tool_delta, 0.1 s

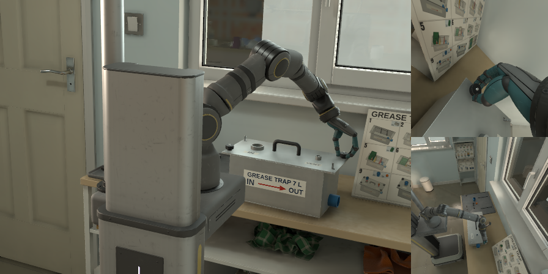R 442 524 1670, 0 100 0, 88 0 -48, 16, tips 5 24 103, 18 53 105, 4 53 105. Base. Camera 692, 1 28 96, 100 -3 0

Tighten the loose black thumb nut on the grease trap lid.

R500499500500500501486t503504499i500497499m500499500 B500500500
